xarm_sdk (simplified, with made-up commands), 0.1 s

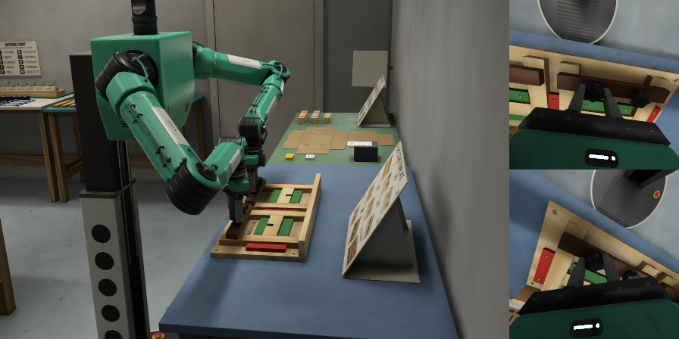R 330 -112 79, 0 0 -100, -62 78 0, 34. L 332 164 79, -1 1 -100, 2 100 1, 34. Base. Camera 678 -1617 681, -18 94 -29, 98 18 -3
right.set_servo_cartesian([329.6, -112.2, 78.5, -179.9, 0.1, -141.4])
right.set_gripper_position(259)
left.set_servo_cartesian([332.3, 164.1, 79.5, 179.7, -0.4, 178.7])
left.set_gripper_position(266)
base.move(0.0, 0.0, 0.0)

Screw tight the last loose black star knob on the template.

right.set_servo_cartesian([329.6, -112.1, 78.9, -179.9, 0.1, -141.3])
right.set_gripper_position(168)
left.set_servo_cartesian([332.4, 164.2, 79.9, 179.7, -0.5, 177.3])
left.set_gripper_position(166)
